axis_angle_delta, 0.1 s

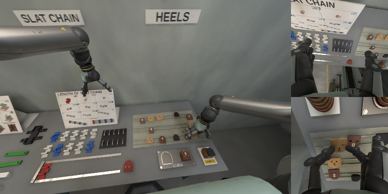R 407 -421 868, -3 -1 -100, 5 100 -1, 26, tips 0 -21 145, 23 84 143, 0 23 147, -23 84 143. L 640 220 1147, 0 0 -100, 0 -100 0, 126, tips 0 76 145, 23 -74 147, 0 -74 147, -23 -74 147. Base. Camera 137 -13 1543, 71 -10 -69, -14 -99 0

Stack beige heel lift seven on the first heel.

right position: -3.0 3.8 1.1; rotation: -0.13 -0.99 0.00 3.5; gripper: 1.1; thumb: 0.0 1.1 -0.4; index: 0.0 0.2 -0.1; middle: 0.0 -1.8 -0.6; ring: 0.0 0.4 -0.3
left position: 0.0 0.0 0.0; rotation: -0.47 -0.87 0.11 0.1
base: 0.0 0.0 0.0
